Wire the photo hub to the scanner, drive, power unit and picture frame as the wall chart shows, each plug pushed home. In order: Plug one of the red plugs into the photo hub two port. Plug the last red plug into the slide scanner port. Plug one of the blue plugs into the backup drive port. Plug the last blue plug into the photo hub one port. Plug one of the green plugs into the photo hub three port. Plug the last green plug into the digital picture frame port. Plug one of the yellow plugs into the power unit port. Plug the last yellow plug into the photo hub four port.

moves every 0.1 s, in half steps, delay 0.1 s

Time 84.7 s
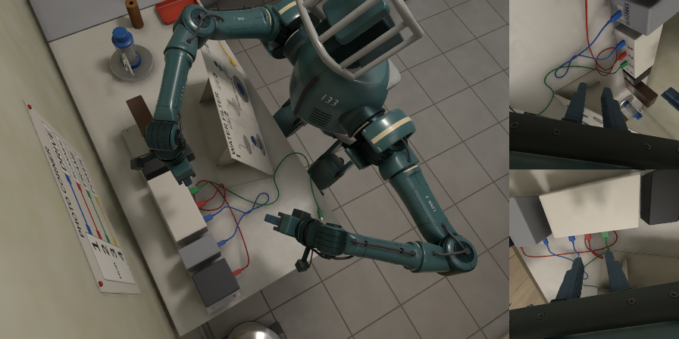C570 R466728325511599488446516582032e472677406 L527739300450579534418444511023e628705274

R495404456466486498500 L599570469482478448500
R495420458467486496500 L591564470483476452500
R496440466473488495500 L578552475484480462500
R497462476481492496500 L555536484487486473500
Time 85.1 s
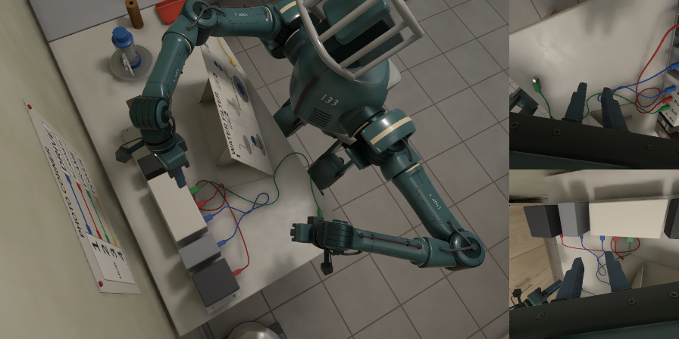C570 R465708316516593466439536570032e473673406 L548754293477596517403477500023e634706277

R498480484490494497500 L531522491492492483500
R499492492496498498500 L514510496
hold
hold
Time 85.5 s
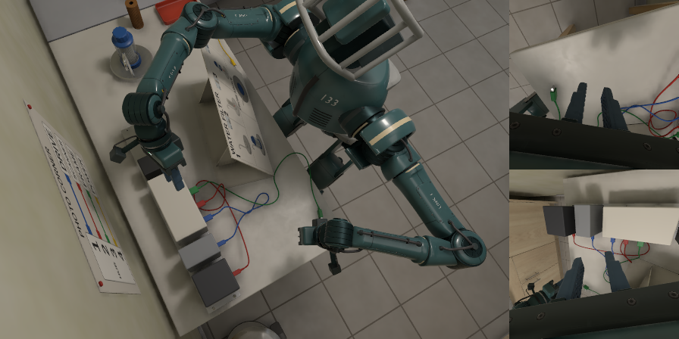C570 R465704313519590461437542565032e474674405 L554758291487598511401487496023e636707277

hold
B499499501
B498495504
L500500500 B495487510
B492479516
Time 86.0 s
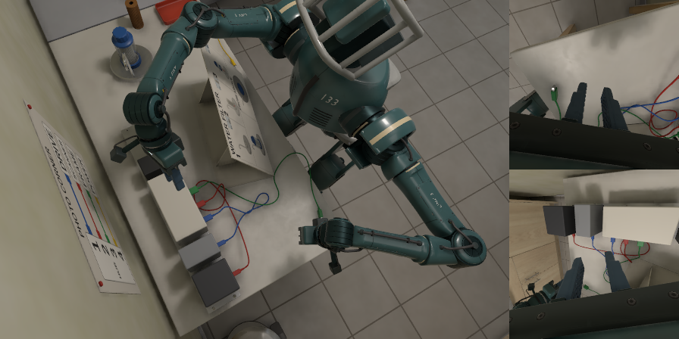C570 R465704313519590461437542565032e473674406 L554758292486598511401487495023e636707279

B490474520
B489470523
B488468525
B488468525
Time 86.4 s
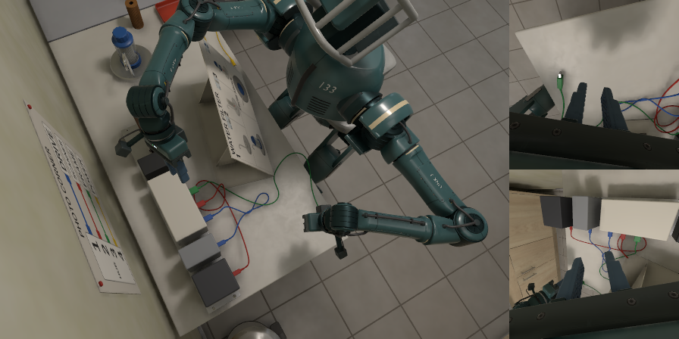C570 R468704318521590462433542561032e471674411 L558758302486598511401487490023e640707294

B489470523
B490474520
B492480516
B495487511
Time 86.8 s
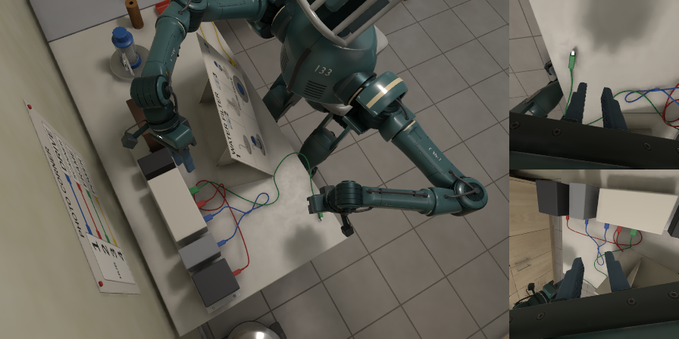C570 R470704325524590463429542556032e467674417 L561758315485598509402487483023e644707312

B498494505
hold
hold
hold
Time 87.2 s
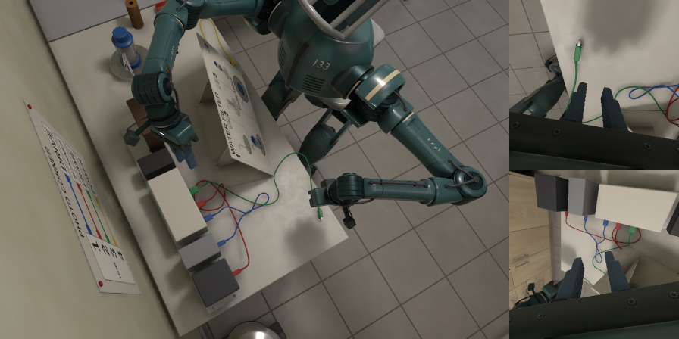C570 R471704326525590464428542555032e465674419 L562758318485598509403487481023e645707317

hold
R500500498492496497500 L514514498497496492500
R501498494483492494500 L530530495494492483500
R501498494481490492500 L534536494492490481500
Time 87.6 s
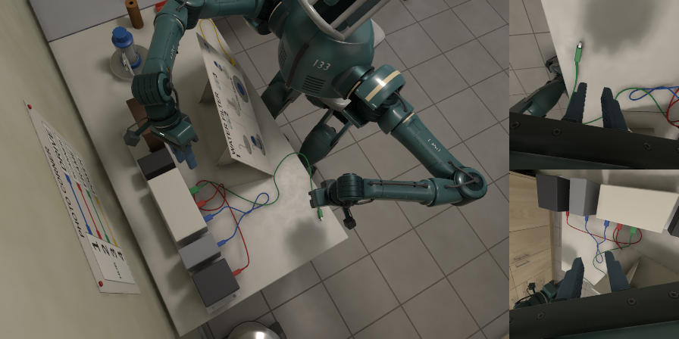C570 R471704326526589462428544553032e464674420 L563759318487599508403489480023e645707317

R501498494483492492500 L530534495492490483500
R500498496489496495500 L520520498495494489500
R500500498496498498500
hold
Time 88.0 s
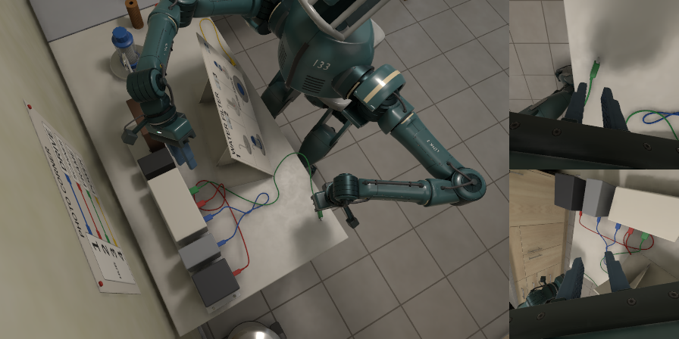C570 R471704325533582454427553543032e460677423 L569766317499600503404500474023e645708317

hold
L503508488500504502500
L504520477500508504500
L507538471498510504500
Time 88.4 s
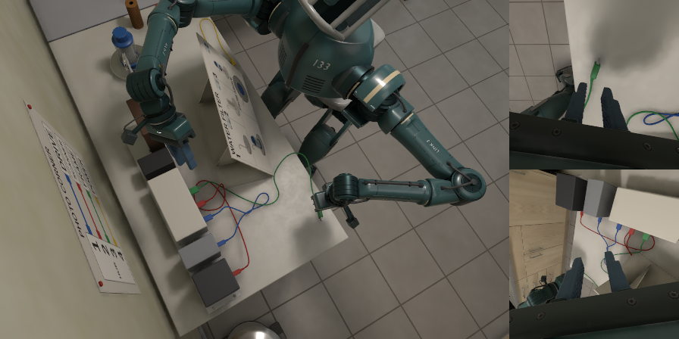C570 R471704325533582453427554543032e460677423 L570766316499600503403499475023e645708317

L507550471498510504500
L506550479498508504500
L503546488
L502534496500502502500
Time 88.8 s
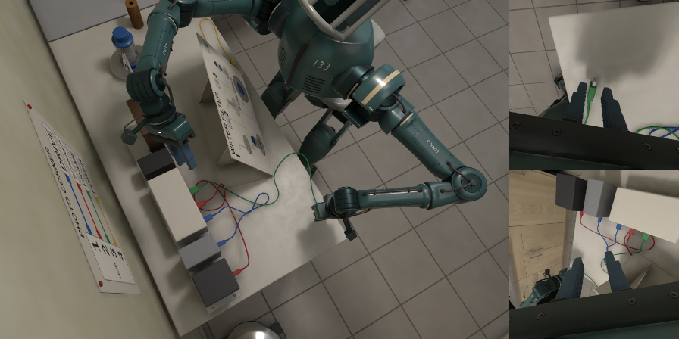C570 R471704325533582453427554543032e460677423 L571776311496600502402496482023e647708318

L500522498
L500512500
L500506500
hold
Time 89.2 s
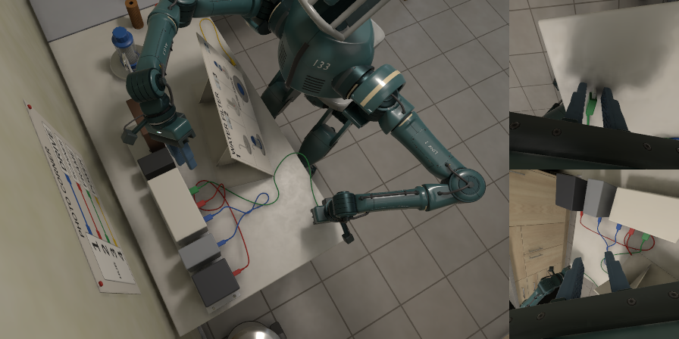C570 R471704325533582453427554543032e460677423 L571782310495600502402496483023e646709318

hold
L500500502500500500477
hold
L500500500
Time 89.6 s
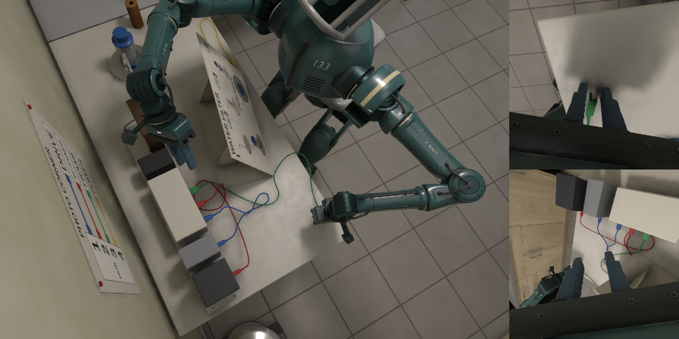C570 R471704325533582453427554543032e460677423 L571782310495600502402496483017e646709318

hold
hold
hold
L498492500
R502502498 L492480499500502502500
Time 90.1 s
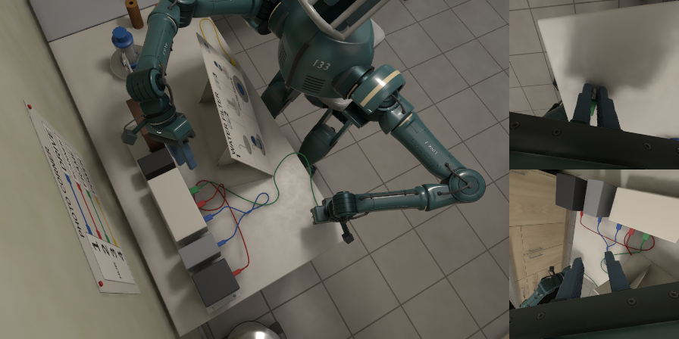C570 R471704325533582453427554543032e460677423 L571782310495600502402496483010e646709318

R507504489498498500500 L467462496503508512500
R512506481496496502500 L437446491505514524500
R515506476494494503500 L410440488506518534500
R518504478492494503500 L394438486506520540500
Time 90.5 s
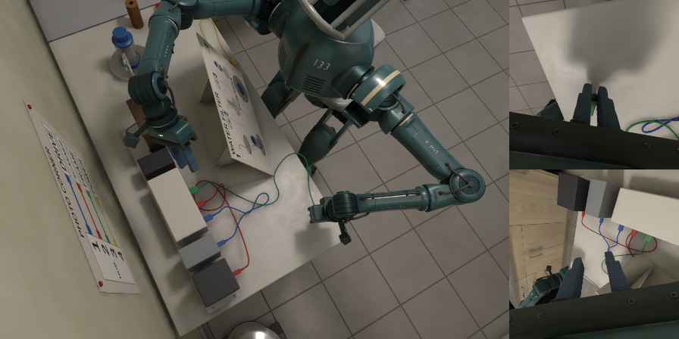C570 R473705323533582453426554541032e461678421 L564774309486599505402487488010e645708317

R516502480492494503500 L388438486504520540500
R514502482492494503500 L390436486504520538500
R512500485492494501500e502506496 L392432486502518536500e451488471
R511498489494494501500e504500496 L392430486500516536500
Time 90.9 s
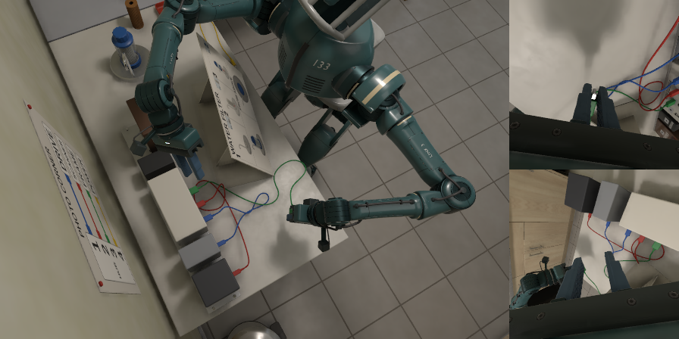C570 R476705318534580450423554534032e462679419 L540760306460591513409460502010e636708311

R509496491494496503500 L394428488498516534500
R509496491494496503500 L398428487498514532500
R509498491494496503500 L398426487498512532500
R507498493494496503500 L398424487498512532500
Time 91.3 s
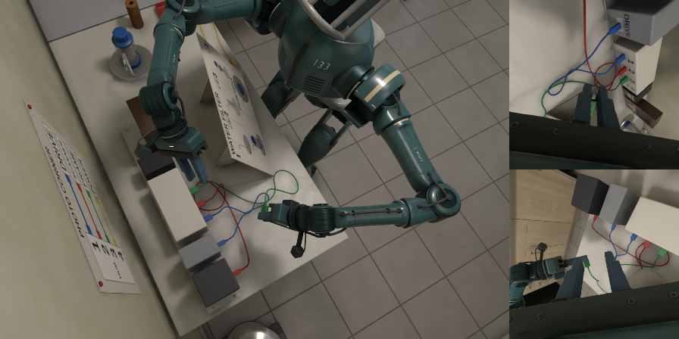C570 R478705316535578447421555529032e463679418 L517744303440578518423438513010e623705305

R509498493494496503500 L402422489497510530500
R509500493496496500500 L404422488497508528500e432488487
R509504491496496500500 L412428490497508525500
R509510489496496502500 L426436490496506521500
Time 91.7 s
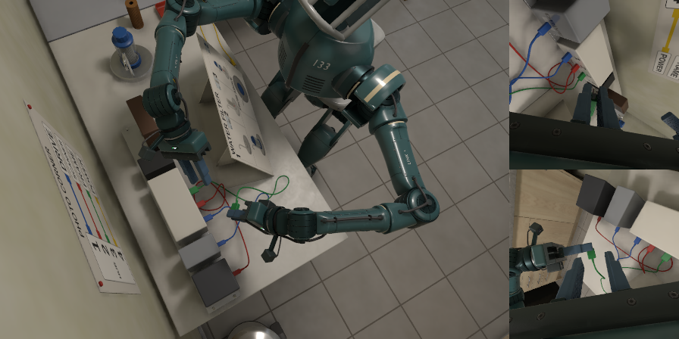C570 R480704314535576446420554524032e463680417 L495727300426563523440422520010e608704301

R513516487 L453458493498502514500
R512520485 L477478496499500508500
R507514489 L492492499
hold
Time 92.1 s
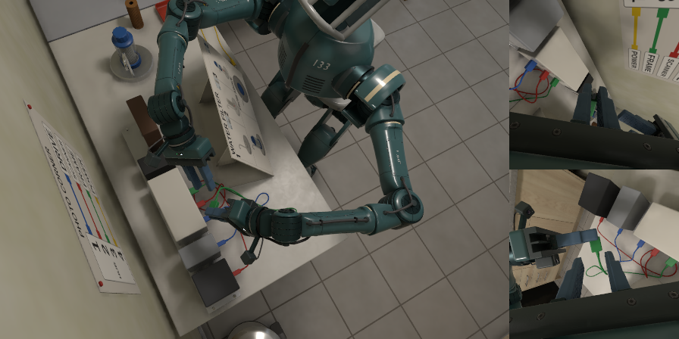C570 R483707311535576445419554522032e464682415 L483717299420555524450417524010e599703301

hold
hold
hold
hold
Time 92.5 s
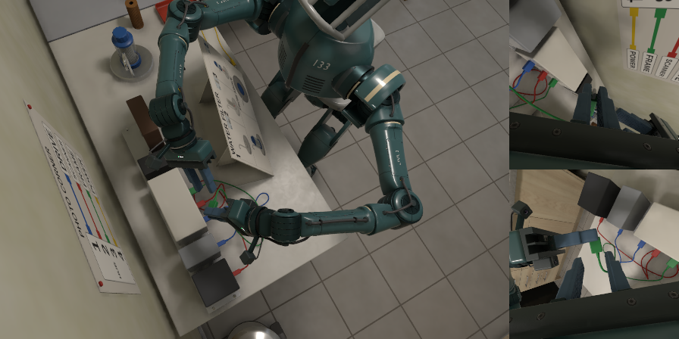C570 R483708311535576445419554522032e464682415 L483717299420555524450417524010e599703301

hold
hold
hold
hold
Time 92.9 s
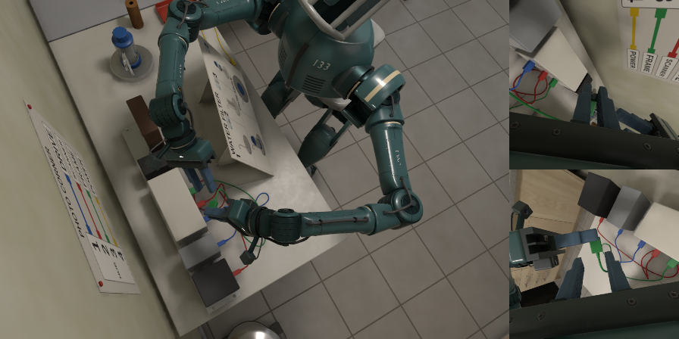C570 R483708311535576445419554522032e464682415 L483717299420555524450417524010e599703301

hold
hold
R505514493
R511528487
R516540478500500498500
